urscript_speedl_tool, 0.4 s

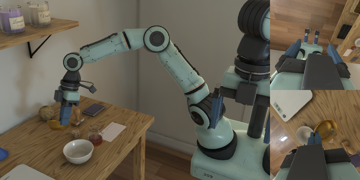R -262 539 822, -20 94 -27, -59 11 80, 5. L 219 316 458, 0 100 0, -87 0 49, 94. Camera 1470, 0 45 89, 100 0 0

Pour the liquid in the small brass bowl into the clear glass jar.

speedl(in_tool([0.042, 0.068, 0.094, -0.48, -0.40, -0.32]), a=5) # right
rq_move(255) # right
speedl(in_tool([0.000, 0.000, 0.000, 0.00, 0.00, 0.00]), a=5) # left
rq_move(0) # left
